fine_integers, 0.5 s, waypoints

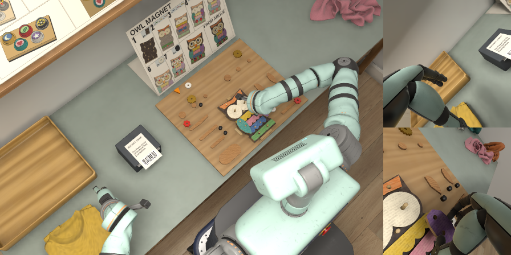R 357 -299 50, -2 12 -99, 12 -98 -13, 19, tips 12 15 91, 14 58 91, 6 37 56. L 401 334 230, -1 0 -100, -100 0 1, 81, tips 13 10 103, 18 -89 104, 3 -90 105. Base. Camera 76 344 1431, 27 -27 -93, -67 -74 2
35727,-29855,5019,-30108,-1812,166,1949,1182,1521,9146,1418,5781,9131,572,3679,5552,40077,33413,23033,22182,-22139,-41,8060,1273,1033,10331,1780,-8903,10426,343,-8952,10525,0,0,0

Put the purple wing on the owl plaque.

35493,-30088,4195,-30065,-2468,221,1664,1140,1701,9042,1467,5464,9037,570,3679,5540,40136,33439,23020,22219,-22212,-20,8060,1271,1031,10332,1782,-8902,10426,343,-8951,10525,35,76,-6
